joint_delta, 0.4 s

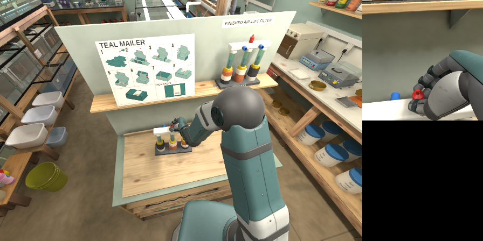R joints -36 34 126 -39 54, 504 363 1152, 12 69 -72, 99 -8 9, 12, tips 15 33 125, 21 60 125, 4 60 125. Torso joints 860. Base. Head 14 49. Camera 15 191 1808, 63 15 -76, 23 -97 0

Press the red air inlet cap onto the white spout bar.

R500508498494500488t501519493i499488496m501495498 B500500500
